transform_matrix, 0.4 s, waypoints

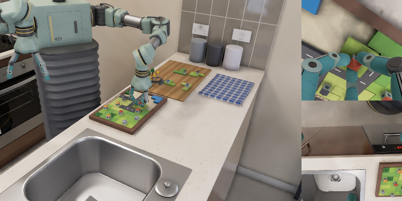R 424 -223 233, 0 0 -100, 0 100 0, 142, tips 0 -82 147, 71 41 147, -71 41 147. L 530 210 43, -9 4 -100, 100 4 -9, 13, tips 0 17 146, 10 -6 144, -13 -7 146. Base. Camera 1512 -333 694, -74 45 -49, 50 87 5
right matrix: -1.000 -0.001 -0.002 0.424 -0.001 1.000 0.000 -0.223 0.002 0.000 -1.000 0.233; gripper: 0.142; thumb: 0.000 -0.082 0.147; index: 0.071 0.041 0.147; middle: -0.071 0.041 0.147
left matrix: -0.038 0.995 -0.088 0.530 0.998 0.041 0.038 0.210 0.041 -0.087 -0.995 0.043; gripper: 0.013; thumb: 0.000 0.017 0.146; index: 0.010 -0.006 0.144; middle: -0.013 -0.007 0.146
base: 0.000 0.000 0.000

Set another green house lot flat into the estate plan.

right matrix: -1.000 0.000 -0.002 0.424 0.000 1.000 -0.001 -0.224 0.002 -0.001 -1.000 0.233
left matrix: -0.037 0.995 -0.088 0.531 0.998 0.041 0.038 0.209 0.041 -0.086 -0.995 0.034; gripper: 0.000; thumb: 0.000 0.012 0.144; index: 0.008 -0.005 0.143; middle: -0.009 -0.001 0.143
